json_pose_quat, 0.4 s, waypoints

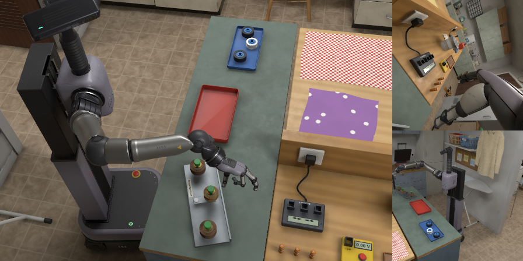R 599 -441 1129, 13 -34 -93, 96 -19 21, 81, tips 13 -11 103, 20 89 104, 5 90 105, -8 34 56. Base. Camera 560 -1156 2381, -6 60 -80, 100 1 -7
{"arm": {"position": [0.599, -0.441, 1.129], "rotation": [0.178, 0.770, 0.609, -0.056], "gripper": 0.081, "thumb": [0.013, -0.011, 0.103], "index": [0.020, 0.089, 0.104], "middle": [0.005, 0.090, 0.105], "ring": [-0.008, 0.034, 0.056]}, "base": [0.000, 0.000, 0.000]}

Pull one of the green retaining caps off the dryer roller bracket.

{"arm": {"position": [0.494, -0.505, 1.130], "rotation": [0.001, 0.797, 0.604, 0.001], "thumb": [0.013, -0.010, 0.103]}}
